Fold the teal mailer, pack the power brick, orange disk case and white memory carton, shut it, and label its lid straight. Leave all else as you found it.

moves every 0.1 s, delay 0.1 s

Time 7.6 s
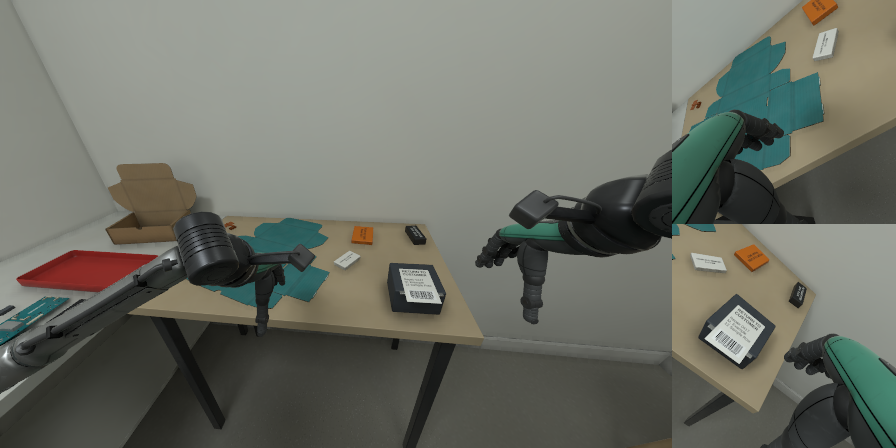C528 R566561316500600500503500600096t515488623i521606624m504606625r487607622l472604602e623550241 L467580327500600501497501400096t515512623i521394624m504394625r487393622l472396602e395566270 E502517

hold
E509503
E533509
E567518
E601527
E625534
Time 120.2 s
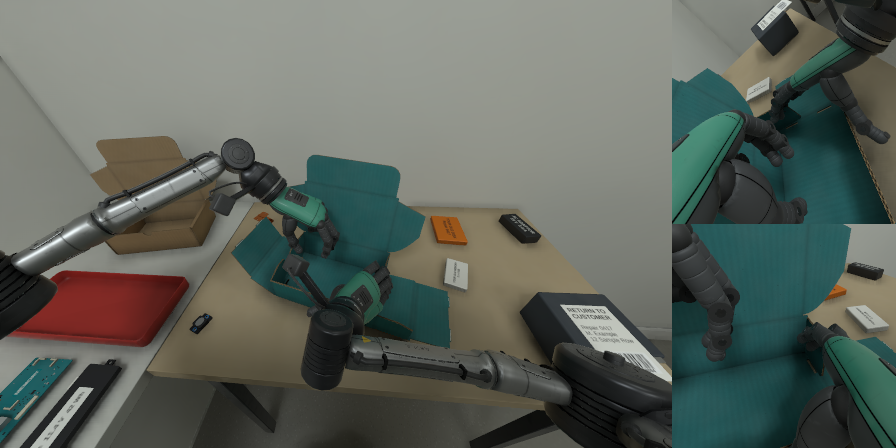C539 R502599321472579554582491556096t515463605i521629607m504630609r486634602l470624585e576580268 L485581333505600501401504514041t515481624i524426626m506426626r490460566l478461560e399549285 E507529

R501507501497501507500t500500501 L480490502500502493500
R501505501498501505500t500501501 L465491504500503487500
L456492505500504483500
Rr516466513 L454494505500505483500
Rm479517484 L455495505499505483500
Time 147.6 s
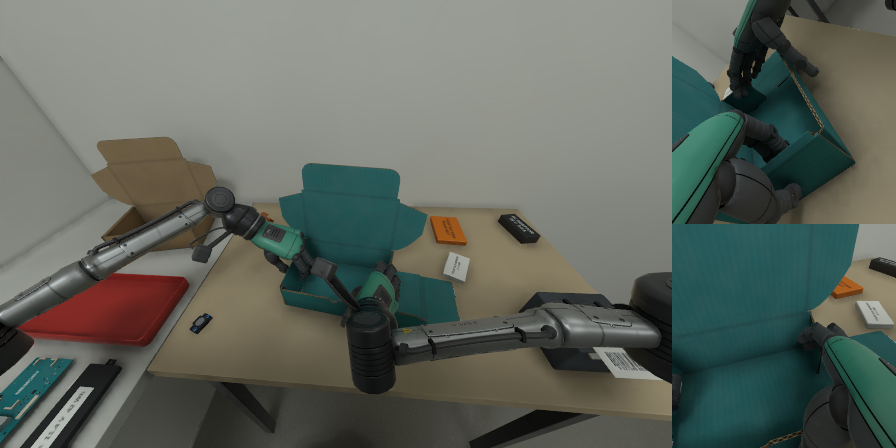C539 R506599319461579547573496568096t481494616i521629607m508628609r488631604l470624585e589556276 L474600334514599508404512524016t515467623i523436625m506436624r490457556l478458551e392560275 E507529

L499516499t500497499i500501500
L499517499t500497499
L499518499t500497499r500500502l501500501
L499518499r500501503
L498518499t500497500i500499500m500499500l501501502
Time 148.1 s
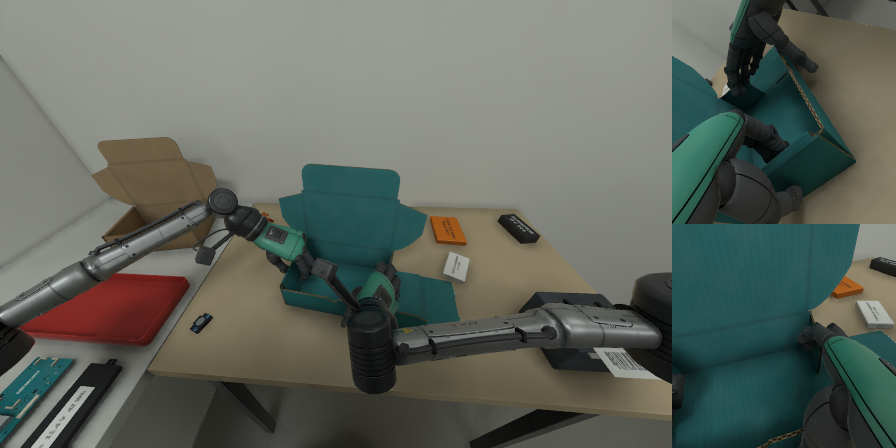C539 R506599319461579547573496568096t481494616i521629607m508628610r488631604l470624585e590556276 L474601334513599510403510523018t515470623i523437625m506437624r490457554l478458551e392560275 E507529

L498517499r500501504
hold
hold
hold
Lr500501505
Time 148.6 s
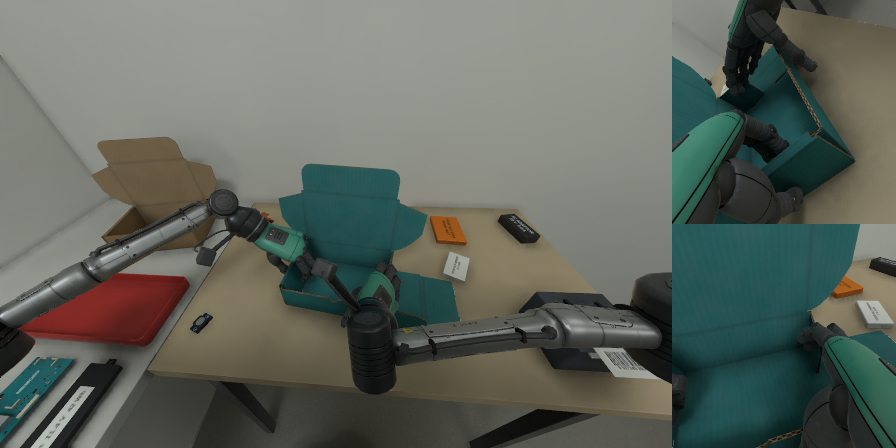C539 R506599319461579547573496568096t481494616i521629607m508628610r488631604l470624585e590556276 L474601334512599511403510523021t515471624i523435625m506436624r490457554l478459552e392560275 E507529

Ll500500501
hold
hold
hold
hold
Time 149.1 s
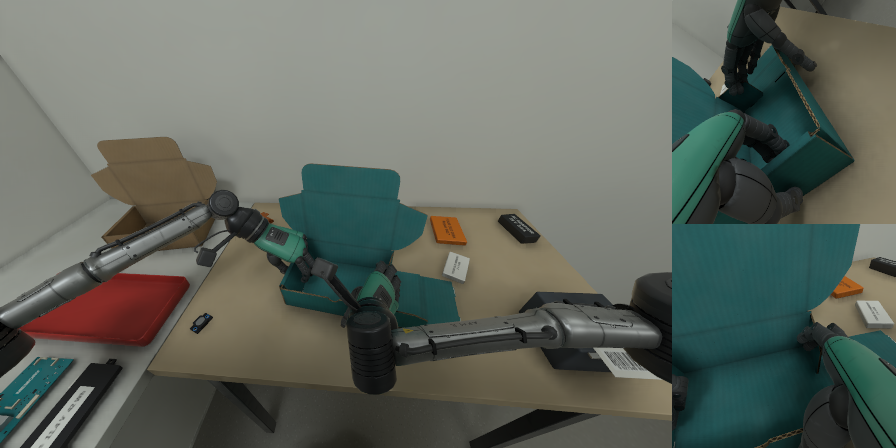C539 R506599319461579547573496568096t481494616i521629607m508628610r488631604l470624585e589556276 L474602334512599510403510523020t515471624i523435625m506436624r490457555l478459553e392560275 E507529

L497508499
L497503499496500500500t501487497i500505499m500504499l501500501e500497501
L497499500496500498500t503475491i499511497m500511496
L497496500497500496500t505466484i498517494m499515493r500501502l501500499
Rr507486507 L497496501497500494500t505467484r500500499
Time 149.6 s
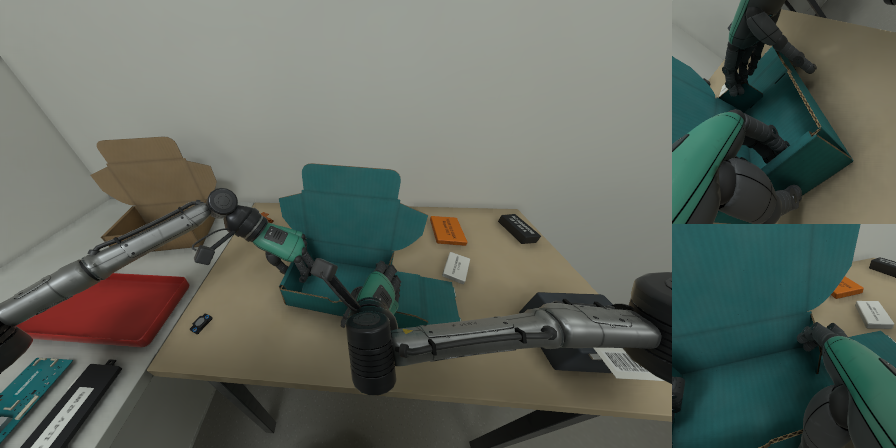C539 R506599319461579547573496568096t481494616i521629607m508628610r488631604l470624585e589555276 L474601333513599508403511524015t514468624i523438624m506438624r490457558l478459554e392559275 E507529

L497495501497500493500t505465483i498515495m499514494l500499498
Rr507486507 L498496501498500494500l500499498
L499498500498500496500t504465482i498512495r500501499
Lt504464481i498512495m500511495
Rm491509495 L501500500499499500500r500501499
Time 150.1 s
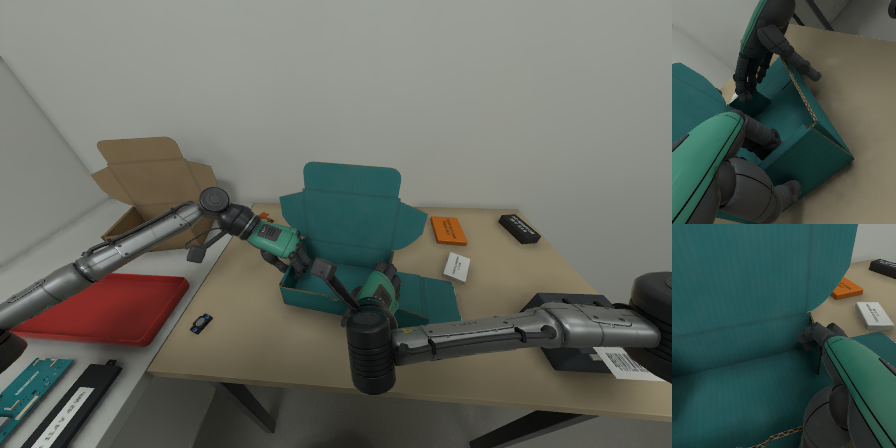C539 R506599319462580547573495568096t481494616i521629607m508628610r488631604l470624585e590555276 L473599333521598506405519525004t516464623i523445623m506445623r490456557l478458551e392560273 E507529

Lt504464481m499512494
hold
L501501500499500500500m499512494
hold
Lt503467484i497511496m500510495
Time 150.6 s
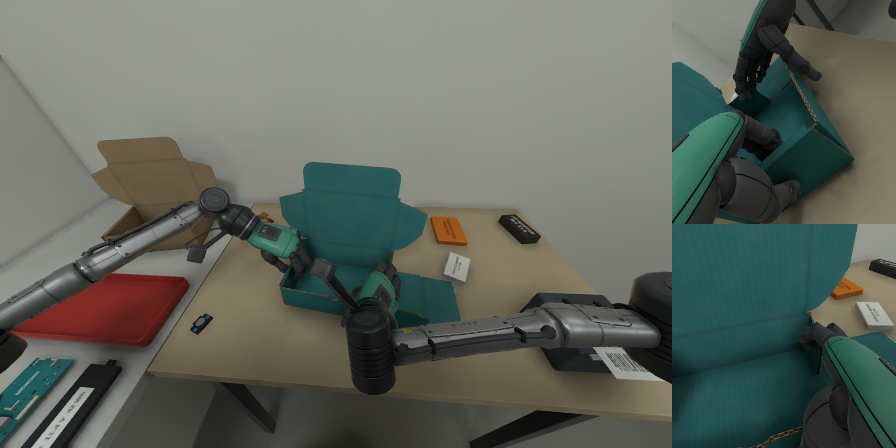C539 R506599319462580547573495568096t481494616i521629607m508628610r488631604l470624585e590555276 L473600333520598506405518524004t516464623i524445623m505445623r490456557l478458551e392560274 E507529

R500503500m495505497r504492505 Lt502472488i498508497m499507497
Lt501476490i498506498m498506498
R500503500 L501502499499499501500t501478491i499505498m499505498
L501504498500499503500t501480492i499505498m499504498
L502506498501499504500t501482493i499504498m500504498
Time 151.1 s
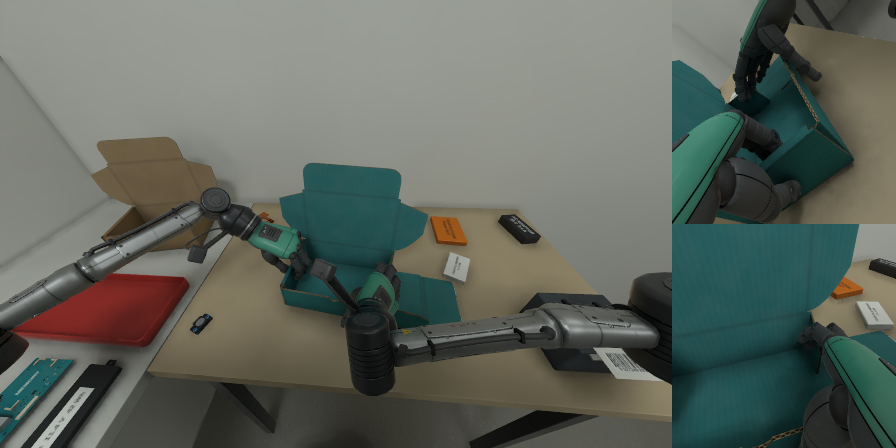C539 R506599319462579547573495568096t481494616i521630607m508628609r488632604l470624585e589556276 L473600333520598506405518524005t515464624i523444624m506444624r490456556l478458551e392560274 E507529

Rm497503498r503493504 L502508499500499505500t500483494i499504499
L502509499499499504500m500503499
L502512499499499503500t500484494i500503499
L502514499
L502516499t502485495i500504498m500504498
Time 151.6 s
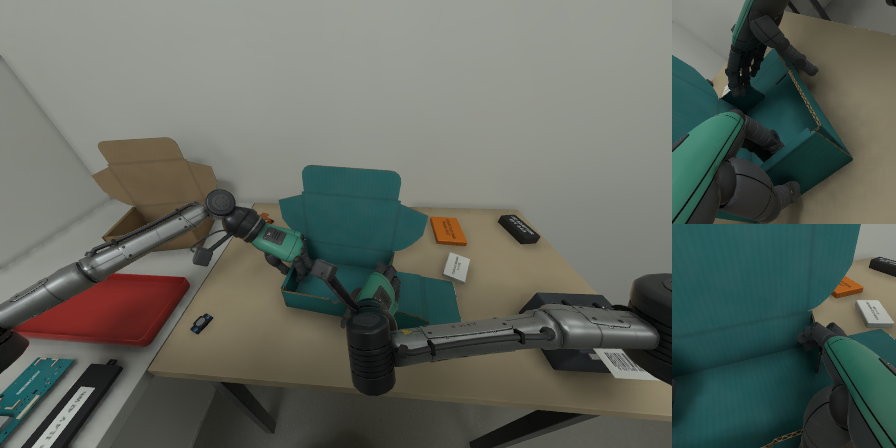C539 R506600319461579547574496568096t481494616i522630607m509628609r488632604l470624585e590556276 L474601333513599509403511523005t515464624i523444624m506444624r490457555l478458551e392559274 E507529

Rm497503499 L502517499
L502518499
Li499503499
hold
hold
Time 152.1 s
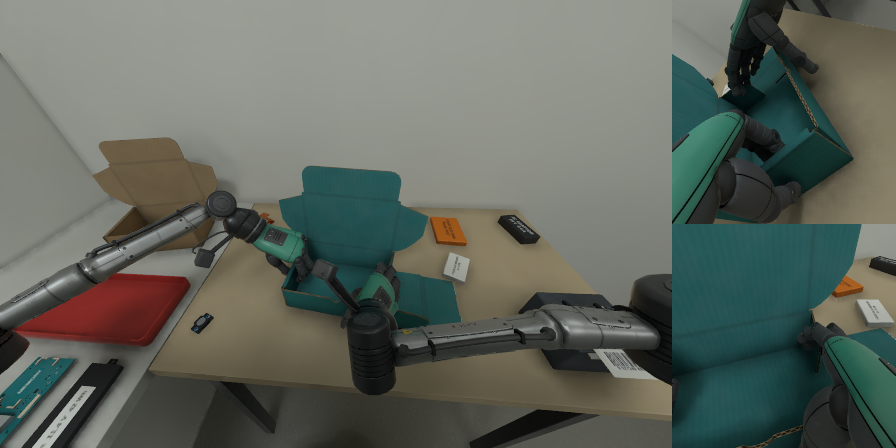C539 R506600319461579547573496568096t481494616i522630607m509628610r488631604l470624585e590556276 L474601334513599510403511522005t515465624i523445624m506445623r490457554l478458551e392560275 E507529

Rm498502499 Lm500503499
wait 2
Rm499501499r501497502
Rm499500500r500501500l500501500
R500501502500501501500t500499500m500501499r500501500l500501499
R500501503500502501500t500498499r500499500l499502498
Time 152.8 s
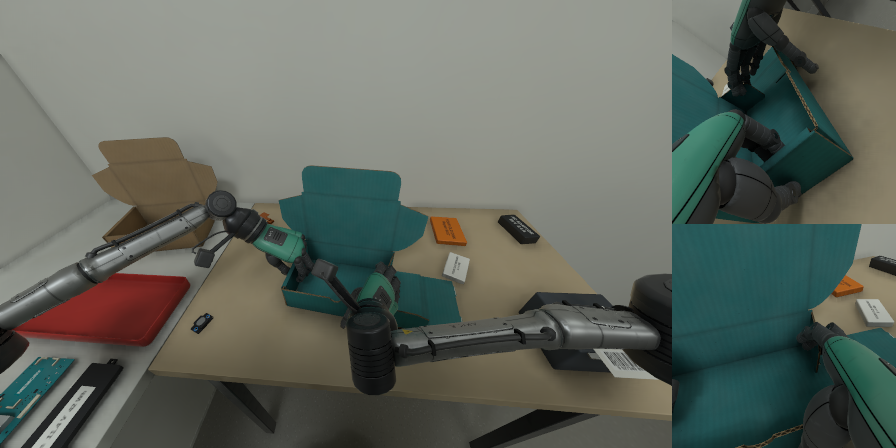C539 R506600319461579547574496568096t481494616i522629607m509628609r488632603l470624584e590556276 L474601334513599510403510523005t515465624i523445624m506445623r490457554l478458551e392560275 E507529

R499502504500503500500t500497499
R499502505500504500500t501496499m499501499
R499501505501505501500t513487499m497502499r500498502
R499501505501505501500t520480496m496503499
R498502505501505500500t523477491m495504499l500500499
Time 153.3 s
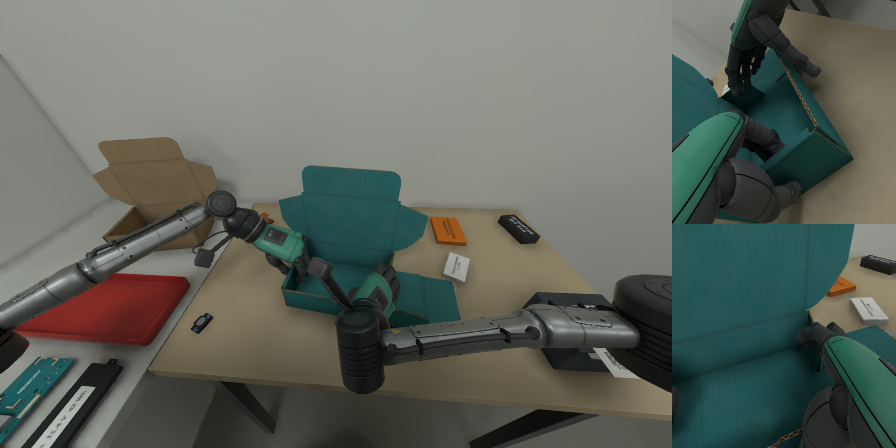C539 R506600320464578551578495563096t488484615i522630607m509628609r487633603l469625583e587557277 L474601334513599510403510523005t515465624i523445624m506445623r490457554l478458551e392560275 E507529

R498502505500506500500t517484492m495504499r501497503
R499502506500505500500t514491494m494503498e491501505
R499502505501504501500t509496498m494503498r502495504l500501499e493500504
Rt506499499m493503498r503494504l500502497
R500502503500501501500m493503498
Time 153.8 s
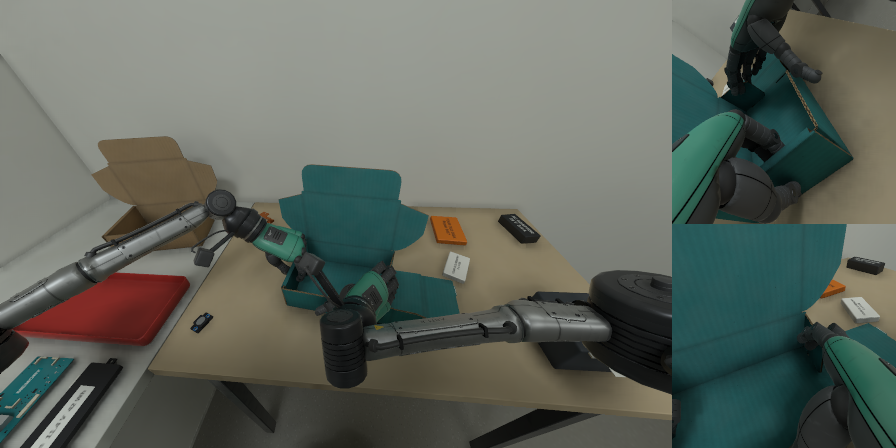C539 R505599322469578555583493556096t513464606i521630607m506630609r485634603l470624585e582558279 L474601333513599510403510523005t515465624i523445624m506445623r490457554l478458551e392560275 E507529

Rr504493504l500502497
Rt501500500m493503497r505493505
Rr506492505l499504495
Rm492504497l499503496
Rm492505497r506492505 Lt502481493i499505498m499505498
Rm491505497r507491505 L501516499t503470486i498510496m499510495l500500501
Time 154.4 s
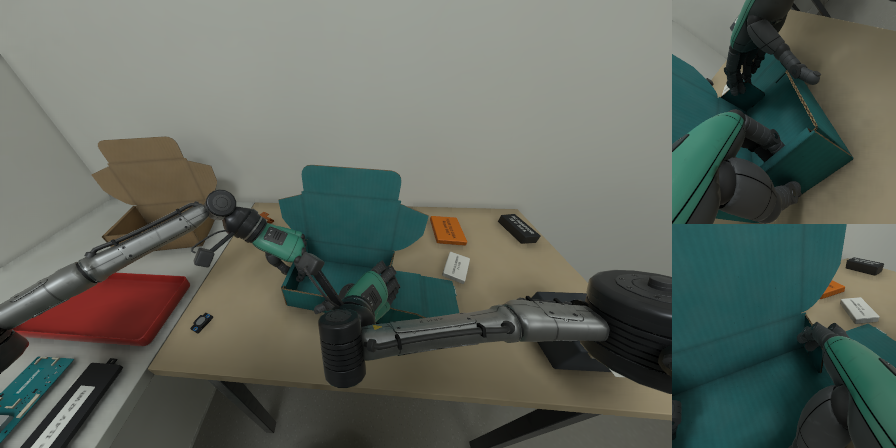C539 R505599322469578555583493556096t515464606i521630607m506629609r485633603l469627581e582558280 L474601333513599510403510523005t515465624i523445624m506445623r490457554l478458551e392560275 E507529

L501514500t505464482i498513494m499513493
Rm491506497r507490505l501499501 L501513500t505464481i498513494
Rr508490506 L502512500l501500500
Rm490507496l501499501 L502513500
Rr509490506 L502514500
Rr509489506l500500499 L502516500
Rm489507495 L502517500
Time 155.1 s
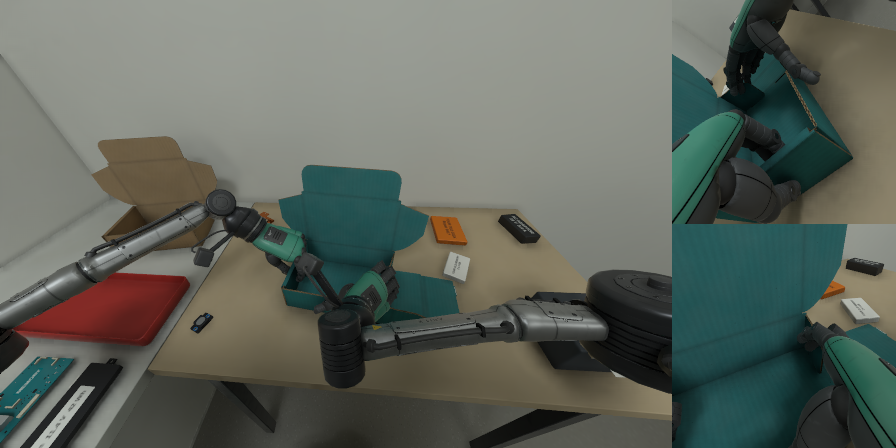C539 R505599322470578555583493556096t515464606i521630607m505629609r485633603l469626582e582558280 L474601333513599511403510523004t516464624i524446624m507445623r490457555l478458551e392560275 E507529

Rr510488506l500500501 L502517500496500501500
Rl500502498
Rm488508494l501499502
Rr510487507
Rr511487507
Rm487509493l501499502
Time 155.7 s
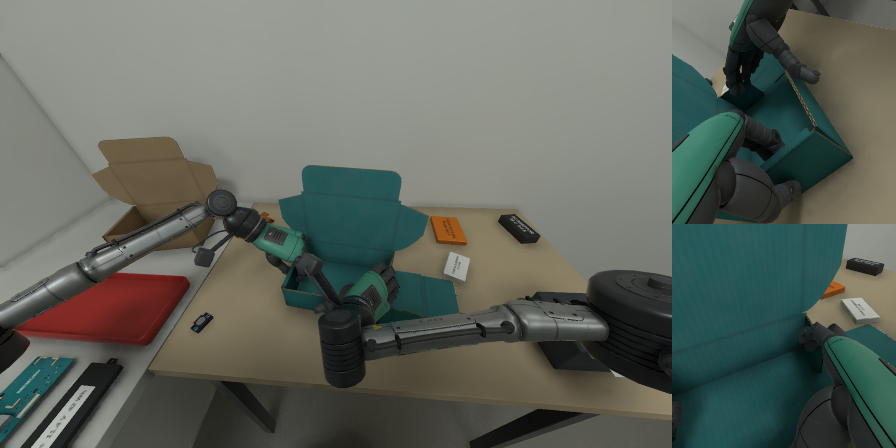C539 R505599322470578555583493556096t515464606i521630607m505629609r486632603l469625583e582558280 L474601334513599511403510523004t516464623i524446624m507445623r490457555l478458551e392560275 E507529

Rr511486507 Lt504467484i497512495m498511494
Rr512486507 L502516500t503474489i498508497m498508496r500500501l500500499
Rm486509493 L502515500t502482493i498504498m499504498
Rm486510492r512485507 L502515500496500501500t501486495i499502499m500502499
L503515500497500502500t501489497i499501500m500501500
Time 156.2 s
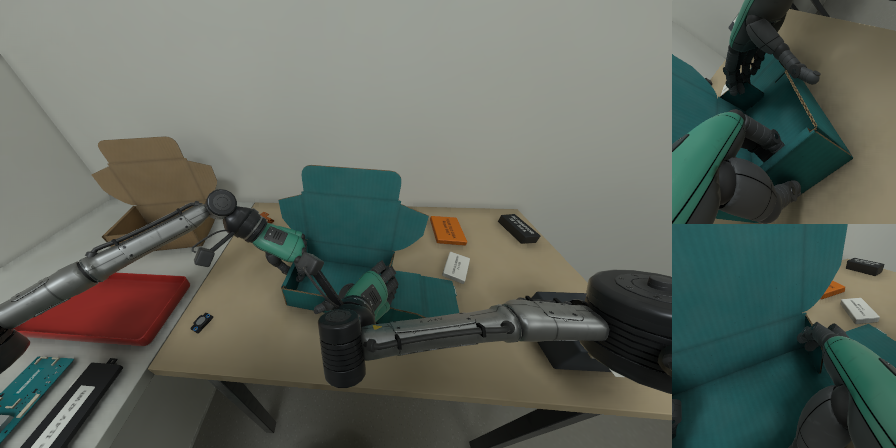C539 R505599322470578555583493556096t515464606i521630607m506629609r486632603l470623586e582558280 L474601333512599510403510523004t516464624i523445624m506445623r490456554l478458550e392560275 E507529

Rm485510492 L503516500497499503500t501490497i500500501m499500500
Rr513484508 L503517499497499503500t500492498m500499500
Rm484511491l500501498 L502517499497500502500t500493498i500499500m500499500l501500501
Rl500502498 L502517499t500493499r500500503
Rr514483508 Lt500494499m500499501r500501504l501501502
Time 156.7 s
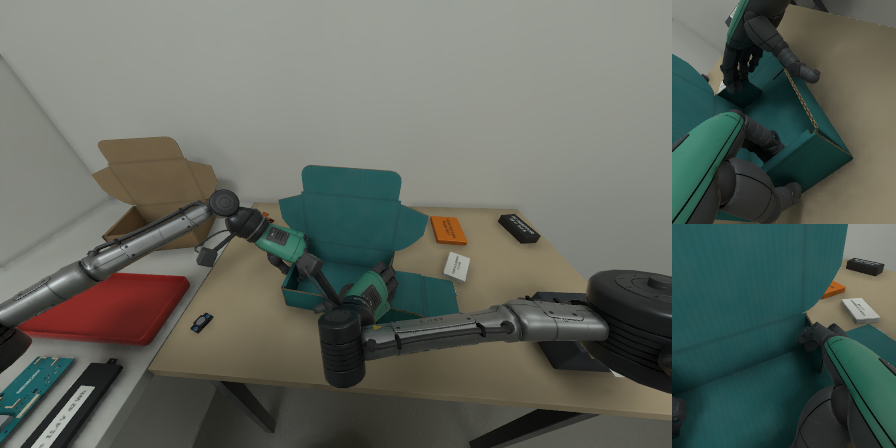C539 R505599322470578555583493556096t515464606i521630607m505629609r486632603l470623586e582558280 L474601334510599511403507522007t515466624i523445625m506444623r490457553l478458550e392559275 E507529

Rm484512490 Li501499500l501501502
Rm483512490l499502497 Lr500501505l501501502
Rr514482508 Lt500494498l501500502
Li500499500r500501506
Rm482513489l500501498
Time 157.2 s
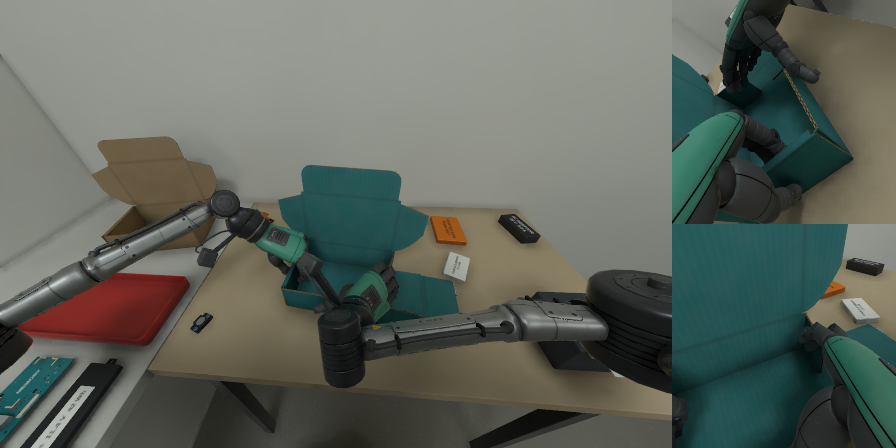C539 R505599322470578555583493556096t515464606i521630607m505629609r486632603l469626582e582558280 L474602333510599511403507522009t515467625i524443624m506443624r490457554l479459553e392560275 E507529

Rr515481509l500501498 Lt500494499l500500501
Rl500502498
Rm481513488l500502497
Rr515480509l501499503 Lm500499500r499501506
Rl502497505 Ll501501501
Rm480514488r516479509l502496506 Lr500501506
Rl501498502
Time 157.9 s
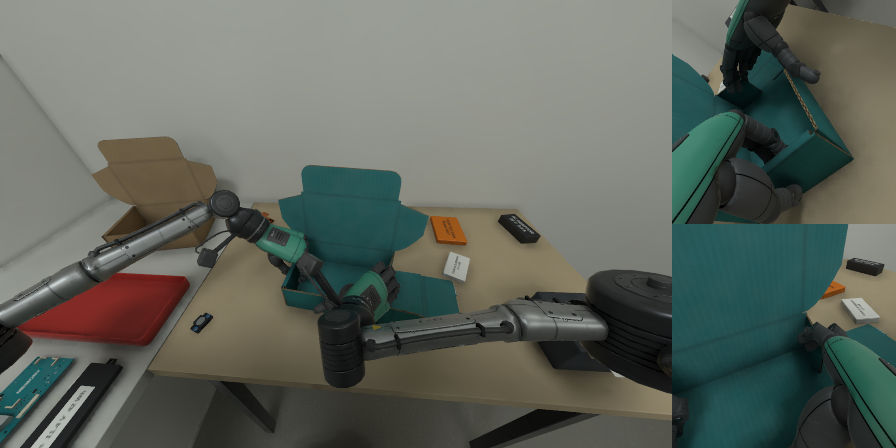C539 R505599322470578555583493556096t515464606i521630607m505629609r486632603l469626581e582558280 L474602333510599511403507522011t515468625i523443624m506442624r490458555l478459554e392560275 E507529

Rm480514487
Rm479514487r516478509
Rl500501499
Rm479514486r517478510
Rm478514486r517477510
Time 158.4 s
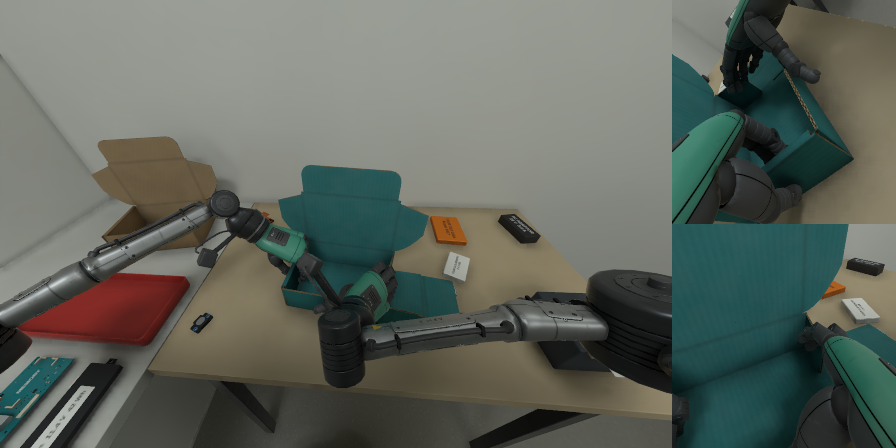C539 R505599322470578555583493556096t515464606i521630607m505629609r486632603l470623586e582558280 L474602333510599511403507522011t515468625i523443624m506442624r490458555l479460555e392560275 E507529

Rl500502497
Rm478515486l499502497
Rm477515486r517476510l499502497 Lr499499505
R502502501499499502500 Lt500497499i500497501m500498501r500500505l500500501
R502502499499496502500m477515485 Lt500502500i500493501m500493501r500501505l500500503
R503502498500495502500m476515485r517475510 L501516500t500506500i500491501m500491501r500502510
R504503498500495502500 L500515500r500502511l500500503
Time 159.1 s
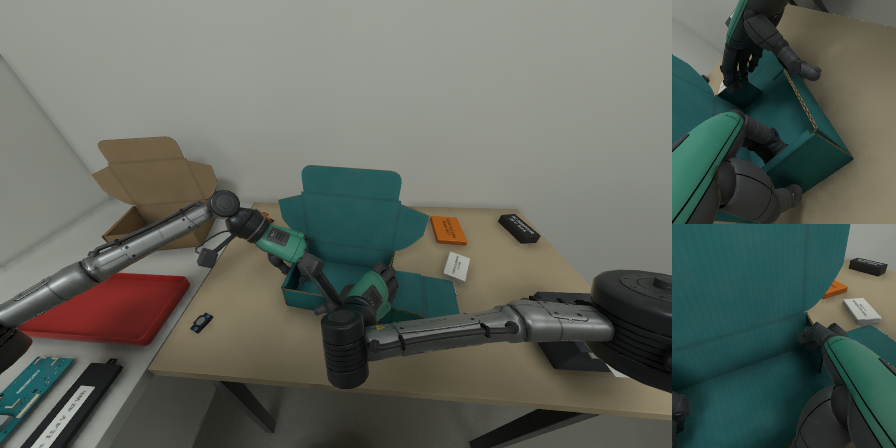C539 R505599321468578553581493558096t515464606i521630607m505629609r486632604l470624585e583558279 L475602333510599511403507522014t515469625i523440625m506440625r490458555l478460556e392560275 E507529

R503502499500496502500l499503496 L498512500496500501500t500504499r500502512
Rm475515485r518474510 L497509500496500500500r500500512
R501502502500499502500l499503495 L498506500t500501500r500500511l501500501
Rl500501498 L499504501r499499510
Rr518473510 L500502501497500503500r499498510
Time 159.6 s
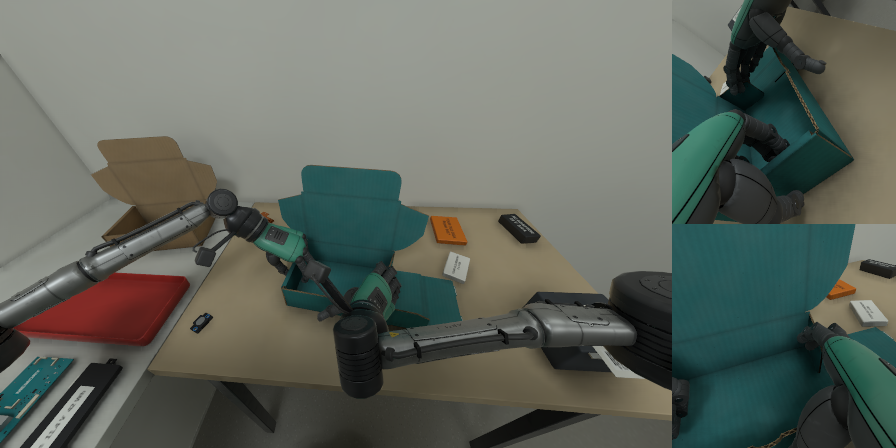C539 R505599319465578552577493564096t515464606i521630607m506630609r487632604l469627581e586557278 L474601333511599510403509522027t515474624i523433625m506433626r490461562l478460559e392559275 E507529

L501500501498500505500t500499500
Rm475515484 L502497500500500507500
Rr518473510 L502496500500500507500
L501497500r500499504e502494504
Rr518472510 Lr500499501
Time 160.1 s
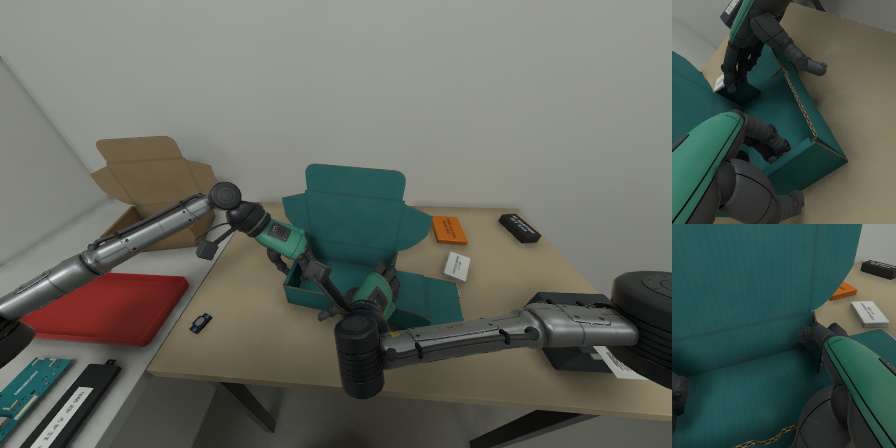C539 R506599319465578552577493564096t515464606i521630607m506631608r487632604l469625583e586557277 L474599333503599510402501521026t515474624i523433625m506433626r490459571l479460559e393558276 E507529

Rm475514485
Rl499502496 Lr500500499
Lr501501498
Rr518471510 Lr501501497
Rr519471510l499502496 L500501500r500501497
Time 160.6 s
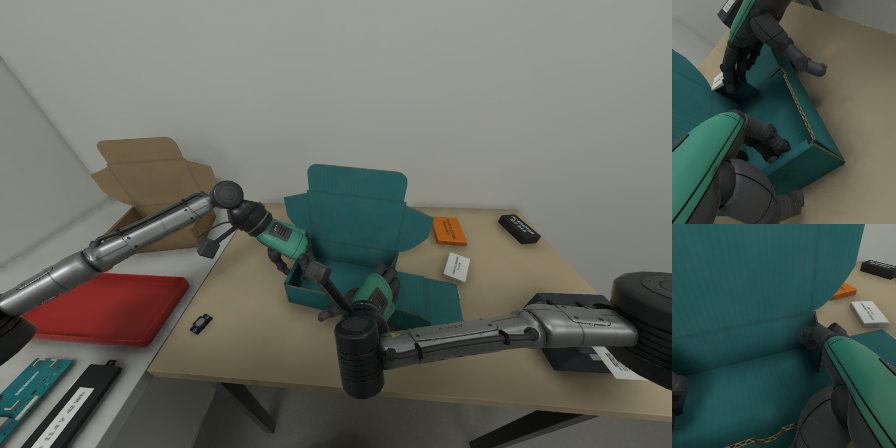C539 R506600320465578552577493564096t515464606i521630607m506631608r487632604l469625583e586557277 L474599333502600509402500521026t515474624i523433625m506433626r490459571l479460559e393557277 E507529

Rl499502496 L501501499
Rl499502496 Lr500500498
R500502500m475513486r519470510l499502495 L500501500r500500497
hold
Rl499502496
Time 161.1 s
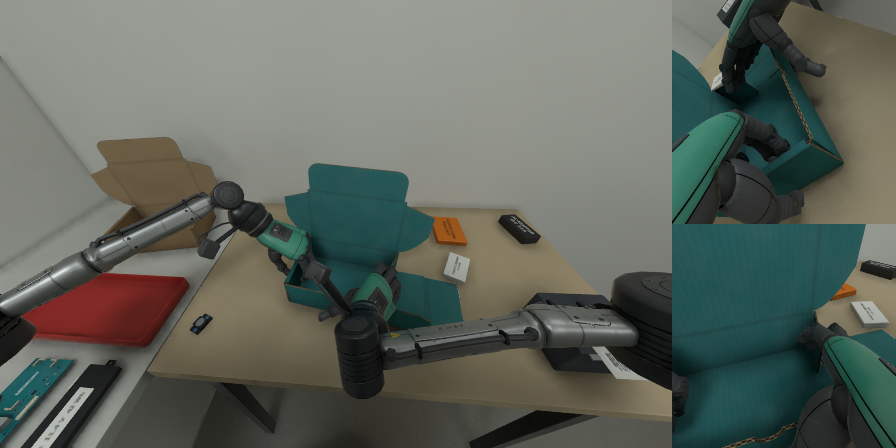C539 R506600320465578552577493564096t515464606i521630607m506631608r487632604l469627581e586557277 L474599333502600509402500521026t515474624i523433625m506433626r490459567l479460559e393557277 E507529

L500493500t500506500i500494500m500494500r500501499
L500480500t500511500i500488500m500488500
Rr518469510l500500501 L503467500t500516500i500484500m500484500
Rl501499501 L507458501t500517500i500483500m500483500
Rl501499502 L520465501498501501500
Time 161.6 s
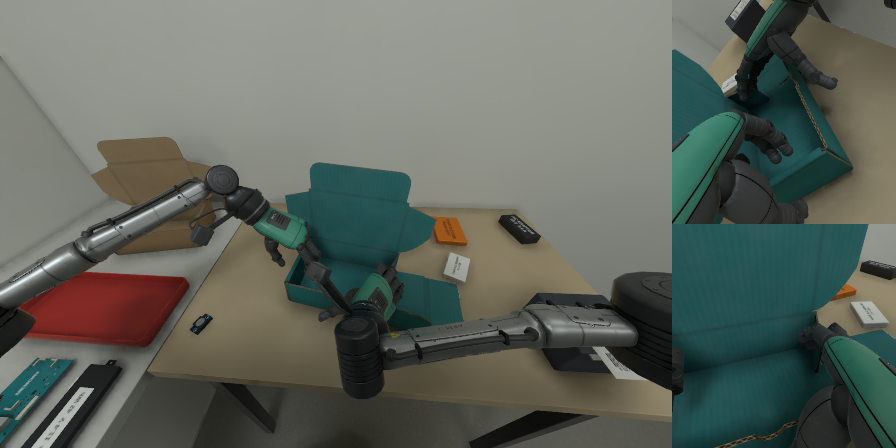C539 R506600320465578552577492563096t515464606i521630607m505631608r487632604l468629578e586557277 L475589333502600509402500521052t515486625i523420626m506419626r490460566l479460559e393555278 E507529

Rl501499502 L537483502495503502500
Rl501499502 L545503503494503503500e536503528
Rm475512486 L543517503495503502500e534505522
Rr518469511l501499502 L529531502497502501500
Rm475513487l501499502 L513543500
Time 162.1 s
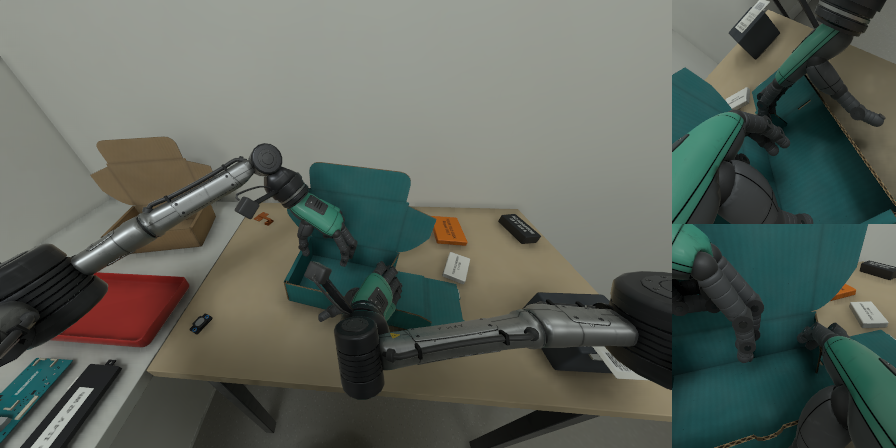C539 R506600319465578552577492563096t515464606i521630607m505630608r487631604l469627581e586557277 L493587333499600501403499526070t515496624i523411626m506411626r490460566l479460559e407555289 E507529

Rl501498502 L503547499
Rl501498503 L499543500
R499500500l501498502 L499533500
R500497500l501498503 L500522500
R500492500m475513486l501499501 L499515500
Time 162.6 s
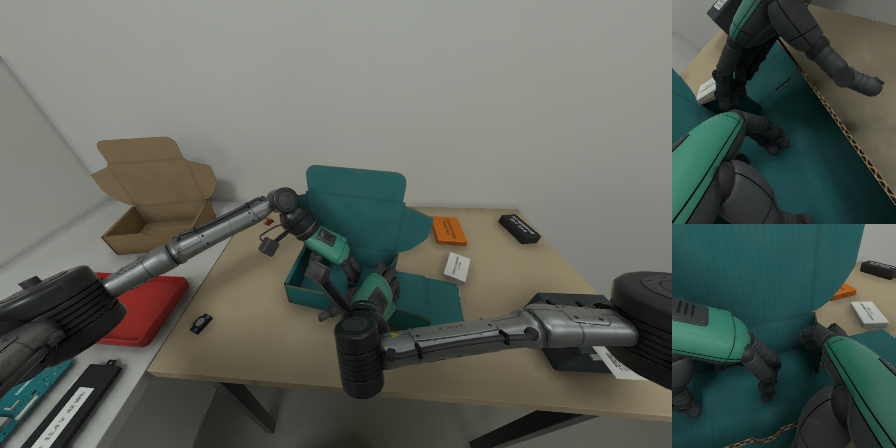C539 R506600320465578551577493564096t515464606i521630607m505630609r486631605l470624584e586557277 L495606333500600501403500526069t515496624i524411625m507412625r490460566l479460559e411563288 E507529

R500487501l500501499
R500483502r518474507 Li500499500
R501475502r518477506l499502497e501489504 Lm499498501
R505472500498500498500m495500498r503503498e504484504 Lt501500500
R511466498495498496500m514493508r495521492e509480501
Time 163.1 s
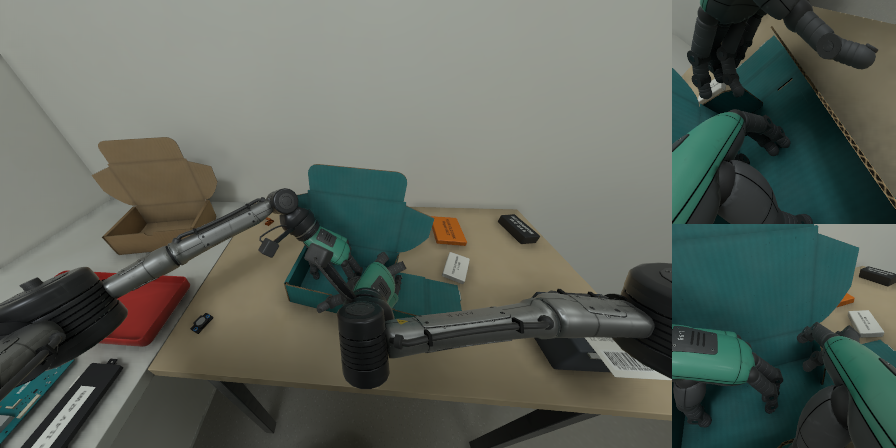C539 R506590320463578551577494564096t515464606i521630607m483643596r497603616l470624585e588554278 L495606334501600501404500526070t514496624i524411625m507412625r490460566l479460559e411563288 E507529

R519472495492497493500m517490510r493523491 Lm499497501
R526486492489495490500r492517493 Li499499500
R529497491487494488500m505494505r495508496 Lt502499500
R531500490487494487500m503496503r497506497
R531501490487494487500m503497502e519486487 Lt502499501m499497502
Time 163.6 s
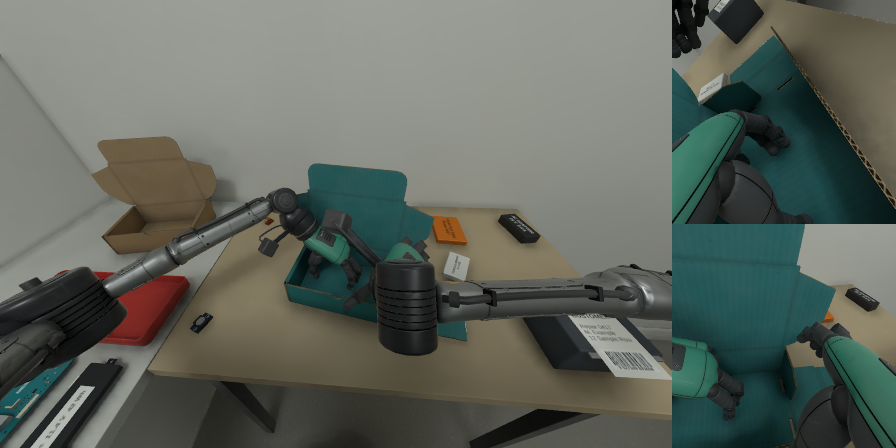C539 R518581314474590534570494571096t515464606i521630607m501632607r488628606l470623586e596545275 L495606334501600501404500527070t514496624i524411625m507411625r490460566l479460559e411563288 E507529

R530501490487494487500e518485487
R530501490487494487500r500500499e517481487 Lm499497502
R530500490487494487500e516478487 Lm499496502
R526501492488495489500e512479489
R520501495491497491500e507481493
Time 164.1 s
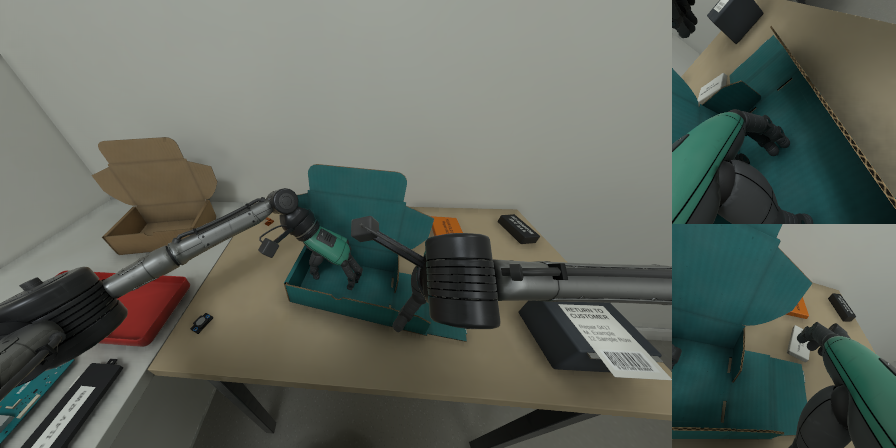C539 R535582306494599510560496580096t515464606i521630607m504630608r487631604l470623586e606537268 L495606334501600502404500527070t514496625i524411625m507412625r490460566l479460559e411563289 E507529

R512501498494498494500e504487496
R505500500e502494498 Li499499501m499495502
Lt503500500
R500501502 Lm498495502
Lt502500500i500499500m499498501
